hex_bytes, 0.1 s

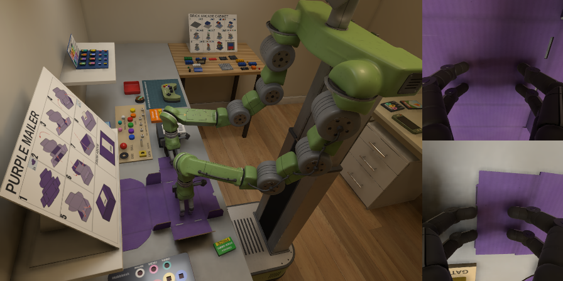R -87 985 900, 7 99 -13, 42 -15 -90, 39, tips 19 -28 131, 18 28 131, -18 28 131, -18 -30 130. L -15 970 636, -1 100 -1, 29 -1 -96, 70, tips 18 44 147, 18 -42 145, -18 -47 145, -18 46 146. Base. Camera 1767, 7 68 73, 99 -11 0

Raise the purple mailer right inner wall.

8008067FF8087F77F8AE380080080080080080080080080080080F7FB8027FC7FF8008008006D88007E07FD80081C802800824811800800800800800800
